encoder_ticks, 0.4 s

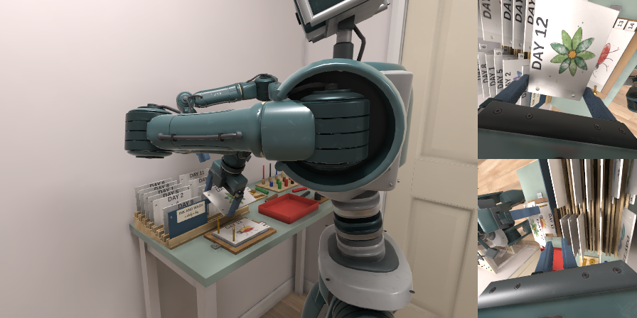R joints 109 47 -116 83 -55 94 -34, 449 -265 233, -38 18 -91, 82 -39 -42, 17. L joints 87 -5 -104 105 55 -74 1, 352 -147 130, 39 -24 -89, -79 40 -46, 104. Torso joints 479. Base. Camera 62 627 452, 27 -93 -23, -96 -28 -1
3285,2580,731,2989,1423,3119,1664,17,3038,1993,864,3241,2679,1208,2056,104,479,0,0,2048

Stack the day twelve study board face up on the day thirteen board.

3341,2645,684,3019,1211,2986,1638,17,2996,1986,910,3142,2919,1198,1877,96,480,0,0,2048
